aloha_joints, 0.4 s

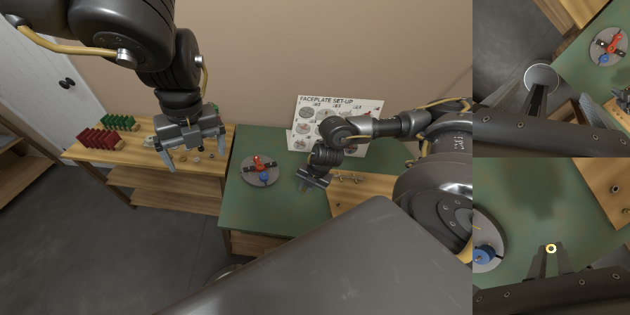R joints 86 75 -108 134 -75 -16 27, 310 -422 98, 0 1 -100, -86 -51 0, 18. L joints 138 -5 -107 106 -54 40 -153, 384 -45 389, 0 0 -100, 0 -100 0, 110. Torso joints 782. Base. Camera 121 -32 675, 60 -26 -76, -40 -92 0
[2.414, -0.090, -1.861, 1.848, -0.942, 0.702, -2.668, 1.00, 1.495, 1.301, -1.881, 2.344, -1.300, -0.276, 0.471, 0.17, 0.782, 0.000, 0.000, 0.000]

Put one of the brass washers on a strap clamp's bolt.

[2.417, -0.090, -1.860, 1.846, -0.943, 0.706, -2.669, 1.00, 1.570, 0.994, -1.921, 2.160, -1.269, -0.193, 0.600, 0.00, 0.780, 0.000, 0.000, 0.000]
